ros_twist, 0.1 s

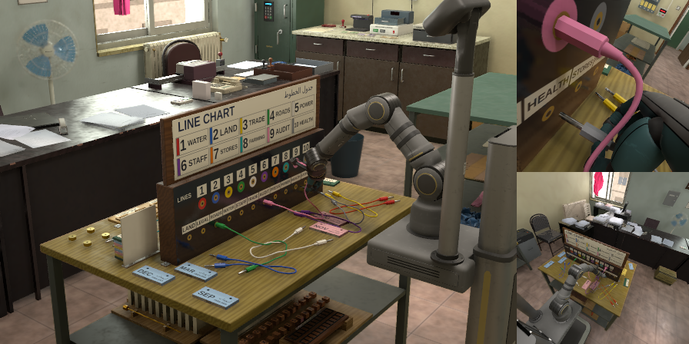R 573 -109 67, 40 1 -92, 2 -100 0, 2, tips 15 29 89, 16 49 91, 6 38 53. Base. Camera -739 1845 942, 59 -74 -32, -79 -62 -1

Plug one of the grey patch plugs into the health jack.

twist: {linear: {x: 0.010, y: 0.024, z: -0.012}, angular: {x: -0.01, y: -0.13, z: 0.09}}
gripper: {position: 0.000}
thumb: {thumb_x: 0.000, thumb_y: 0.000, thumb_z: 0.000}
index: {index_x: 0.000, index_y: 0.000, index_z: 0.000}
middle: {middle_x: 0.000, middle_y: 0.000, middle_z: 0.000}
cmd_vel: {linear: {x: 0.000, y: 0.000}, angular: {z: 0.00}}
